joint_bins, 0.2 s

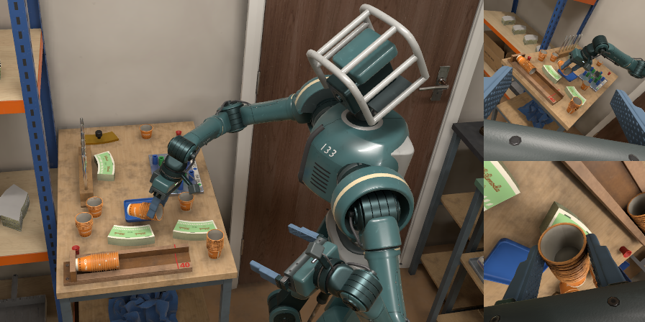R joints 58 32 -63 99 -130 87 -92, 529 -119 112, 34 8 -94, 47 85 25, 47. L joints -8 44 65 128 -57 88 -13, 297 339 395, 60 -77 -20, -75 -63 20, 110. Torso joints 453. Base. Camera 554 1231 1287, -15 -79 -59, -99 14 7

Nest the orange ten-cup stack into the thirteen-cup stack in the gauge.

135 111 112 122 114 135 118 104 128 128 128 128 128 128 128 255 128 128 128 128
